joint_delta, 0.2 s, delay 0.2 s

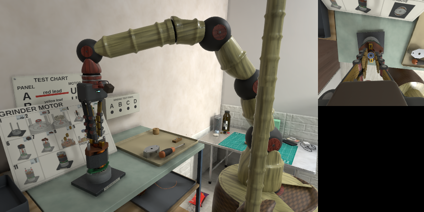R joints -54 19 11 73 0 76 35, 406 518 191, 0 0 -100, 32 -95 0, 20. Torso joints 64. Camera -244 781 440, 74 -64 -22, -65 -76 0

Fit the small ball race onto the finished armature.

R500499506507500488500494
